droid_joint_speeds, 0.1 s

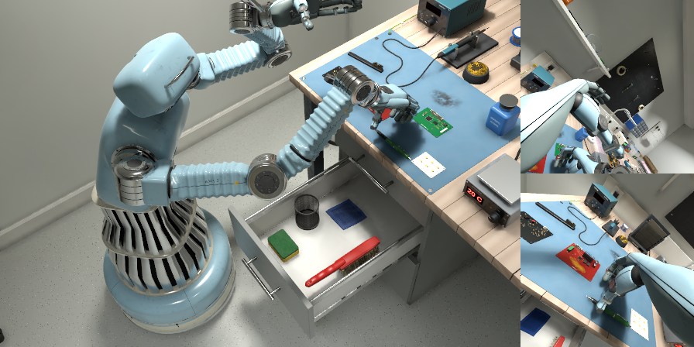R joints 108 14 -19 57 46 -90 -1, 732 131 504, -11 -13 -99, 69 71 -17, 57, tips 16 53 128, 25 125 127, 6 126 127, -11 127 122, -27 129 106. L joints 75 59 12 139 30 -90 127, 587 193 788, 63 -77 10, -75 -64 -16, 108, tips 16 -23 126, 25 -155 127, 7 -155 127, -11 -156 122, -28 -156 103. Torso joints 117. Camera 713 -888 1575, -20 59 -78, 98 20 -10

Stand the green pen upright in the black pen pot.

[0.00, 0.00, 0.00, -0.01, 0.00, 0.00, -0.01, 0.48, 0.000, 0.000, 0.000, 0.000, 0.000, 0.000, 0.000, 0.000, 0.000, 0.000, 0.000, 0.000, 0.000, 0.000, 0.000, 0.00, 0.00, -0.02, 0.00, -0.01, 0.00, 0.00, 0.00, 0.000, 0.000, 0.000, 0.000, 0.000, 0.000, 0.000, 0.000, 0.000, 0.000, 0.000, 0.000, 0.000, 0.000, 0.000, 0.000]
